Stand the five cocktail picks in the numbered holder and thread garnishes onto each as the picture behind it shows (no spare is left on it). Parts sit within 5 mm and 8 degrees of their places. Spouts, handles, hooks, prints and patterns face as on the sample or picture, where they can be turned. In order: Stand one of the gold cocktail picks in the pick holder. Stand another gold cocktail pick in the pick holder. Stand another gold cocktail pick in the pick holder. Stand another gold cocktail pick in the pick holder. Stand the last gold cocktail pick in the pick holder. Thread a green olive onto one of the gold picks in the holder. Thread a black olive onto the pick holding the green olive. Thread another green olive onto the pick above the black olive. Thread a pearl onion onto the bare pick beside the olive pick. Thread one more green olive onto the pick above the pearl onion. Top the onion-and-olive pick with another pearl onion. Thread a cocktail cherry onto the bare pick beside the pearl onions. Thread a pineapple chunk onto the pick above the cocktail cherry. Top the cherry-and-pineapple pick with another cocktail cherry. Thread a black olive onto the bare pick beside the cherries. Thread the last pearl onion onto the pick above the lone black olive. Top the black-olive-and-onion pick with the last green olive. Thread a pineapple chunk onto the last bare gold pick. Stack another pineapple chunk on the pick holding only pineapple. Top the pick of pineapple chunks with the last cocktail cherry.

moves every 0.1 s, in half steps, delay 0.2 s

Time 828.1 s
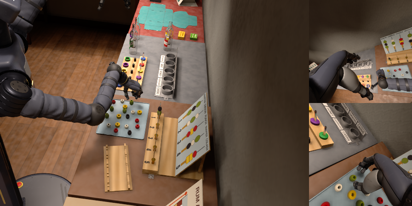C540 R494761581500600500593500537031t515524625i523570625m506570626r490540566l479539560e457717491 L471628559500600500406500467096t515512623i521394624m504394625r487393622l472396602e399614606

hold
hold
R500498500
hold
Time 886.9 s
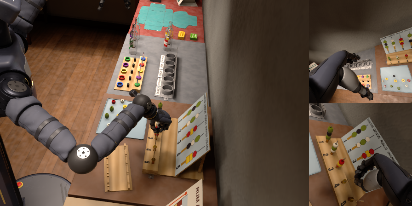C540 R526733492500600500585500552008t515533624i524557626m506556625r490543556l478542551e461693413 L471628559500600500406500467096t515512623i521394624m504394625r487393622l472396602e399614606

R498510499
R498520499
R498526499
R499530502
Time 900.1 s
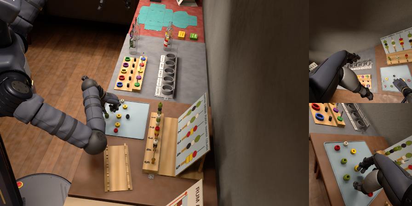C540 R466760549500600500585500553031t515523625i523570625m506569625r490540566l479539560e463720455 L471628559500600500406500467096t515512623i521394624m504394625r487393622l472396602e399614606

hold
hold
hold
R500514500
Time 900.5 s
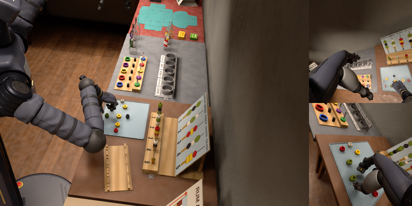C540 R464761551500600500585500552031t515523625i523570625m506569625r490540566l479539560e462722459 L471628559500600500406500467096t515512623i521394624m504394625r487393622l472396602e399614606

R498528499t500505500i501496500m500496500
R498536499t500506500i501495500m500495500
R500532500i500495500m500495500
R500526500t500505500i500494500m500495500
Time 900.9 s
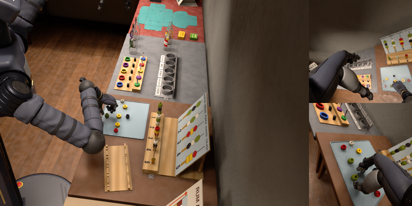C540 R464765551500600500585500553027t515525625i524568626m506568625r490540566l479539560e461723458 L471628559500600500406500467096t515512623i521394624m504394625r487393622l472396602e399614606

R500516500t500505500i500494500m500495500
R498508499i500494500m500495500
Rt500500499i500499500m500498500
Rt501508497i499496498m500497498r500500499l500501499
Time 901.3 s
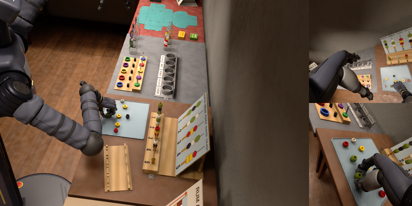C540 R464770551500600500585500553016t515531625i524562626m506562625r490540566l479539560e459725458 L471628559500600500406500467096t515512623i521394624m504394625r487393622l472396602e399614606

R501502498t502517495i498493497m500494497r500500497l501500498
Rt502523492i498490496m500491495l501501497
Rt502521493r500500497
R500498500i498489496m500491496r500500497l501500497
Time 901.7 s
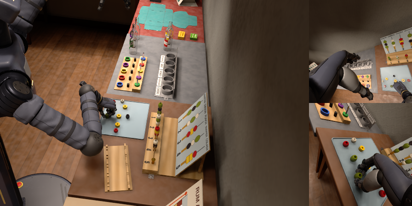C540 R464770551500600500585500553013t515533624i524561625m506560625r490540564l479539558e459725458 L471628559500600500406500467096t515512623i521394624m504394625r487393622l472396602e399614606

R500478500r500500497l500500498
R503454497r500500497l500500498e516478503
R517430486r500500497l500500498e525466493
R531422472e528460477
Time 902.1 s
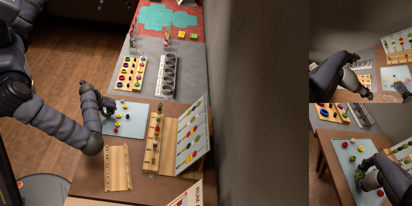C540 R464767551500600500585500553012t515534624i524560625m506560625r490540561l479539555e460725458 L471628559500600500406500467096t515512623i521394624m504394625r487393622l472396602e399614606

R549432454r500501497l500501498
R564448440
R571460431
R573464430r499501499l500501499
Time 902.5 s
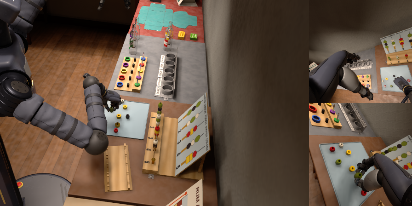C540 R472752543500600500585500553011t515534624i524560625m506560625r491540558l479540553e465717453 L471628560500600500406500467096t515512623i521394624m504394625r487393622l472396602e399614606

R571464431e503458428
R572462432e500456431
R572462432i498490497r500502499l500501499e494458436
R572464432
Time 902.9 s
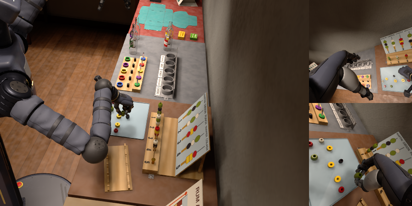C540 R485745530500600500585500553011t515534624i524560625m506560625r490541557l478541552e466709437 L471628559500600500406500467096t515512623i521394624m504394625r487393622l472396602e399614606

R572464432
R572464432
R573470430
R573478430
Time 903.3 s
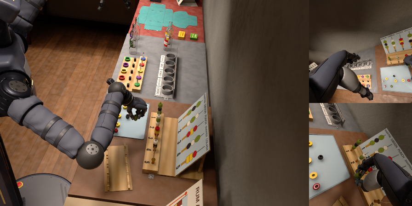C540 R503737514500600500585500553012t515534624i524560625m506560625r490543556l478542551e464701424 L471628559500600500406500467096t515512623i521394624m504394625r487393622l472396602e399614606

R573486430
R568494433
R553502447
R538506463
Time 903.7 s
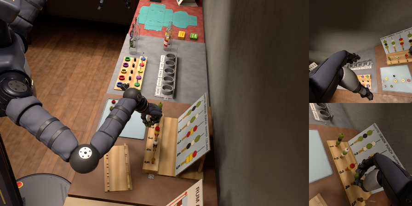C540 R518732499500600500585500553012t515534624i524560625m506560625r490543556l478542551e461696415 L471628559500600500406500467096t515512623i521394624m504394625r487393622l472396602e399614606

R520504481
hold
hold
hold
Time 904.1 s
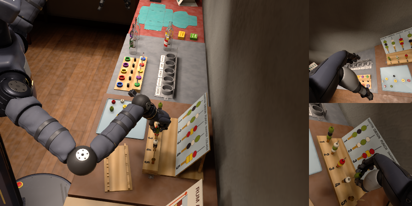C540 R525733492500600500585500553011t515534624i524560625m506560625r490543556l478542551e460695413 L471628559500600500406500467096t515512623i521394624m504394625r487393622l472396602e399614606

R500508500
R500516500e502496501
R499520502
R500522500
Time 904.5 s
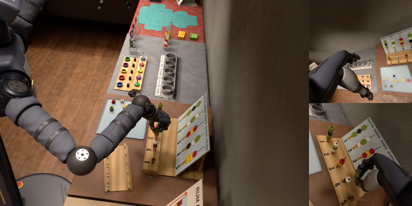C540 R525734492500600500585500553011t515534624i524560625m506560625r490543556l478542551e460695413 L471628559500600500406500467096t515512623i521394624m504394625r487393622l472396602e399614606

R500530500
R498540499
R498546499
R500546500
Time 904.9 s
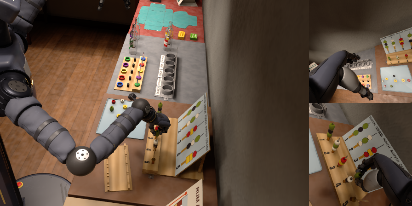C540 R525739492501600500585499553011t515534624i524560625m506560625r490543556l478542551e460695412 L471628559500600500406500467096t515512623i521394624m504394625r487393622l472396602e399614606

R501538498
R500530500
R498520499
R498512499
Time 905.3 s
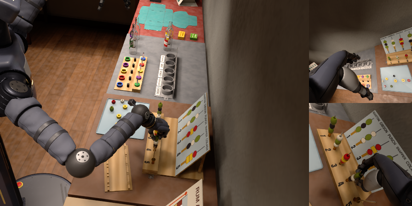C540 R525746492500600500585499553011t515534624i524560625m506560625r490543556l478542551e459698413 L471628559500600500406500467096t515512623i521394624m504394625r487393622l472396602e399614606

hold
hold
R501508498t503514495i499492497m499493497
R500506500t501505499i500497499m500498499
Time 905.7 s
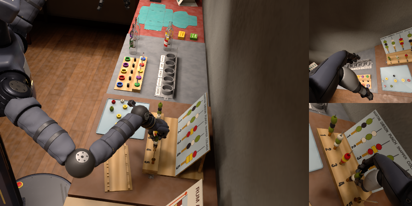C540 R525746492501600501585499553011t515534624i524560625m506560624r490543556l478542551e459699413 L471628559500600500406500467096t515512623i521394624m504394625r487393622l472396602e399614606

Rt500499500i500501500m500501500
R498506499t500498500i499502500m501502500
Rt500497500i499503500m500503500
Rt500496500i500504500m500505500
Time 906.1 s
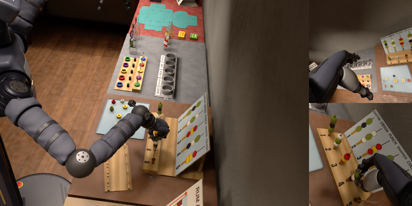C540 R525746492500600500585499553014t515532624i524561625m506561625r490543556l478542551e459699413 L471628559500600500406500467096t515512623i521394624m504394625r487393622l472396602e399614606

R500502500t500491500i500510500m500510501r500498504l500498503
R500492500i500508500m500508501l500499503
R500470500t500495500i500505500m500504500r500498507l501498506
R497448503m500501500r500500504l501499502
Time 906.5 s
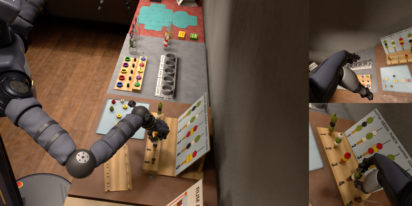C540 R525747492500600500585500553028t515526624i524568625m506569625r490542558l478541552e459699413 L471628559500600500406500467096t515512623i521394624m504394625r487393622l472396602e399614606

R488432511r500500502l501498503
R474438526r500500502l501499503
R453472546l500500504
R436512562r500500502l500500502
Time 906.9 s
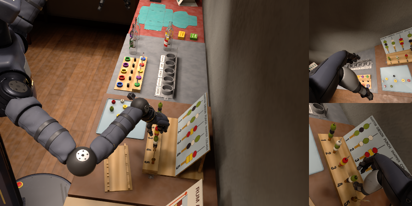C540 R524736494500600500585500552033t515523624i524571625m506571625r490541562l479539556e460696413 L471628559500600500406500467096t515512623i521394624m504394625r487393622l472396602e399614606

R430534567r500500502l500500501
R433540564e510524530
R434544562
R436548562r500499501
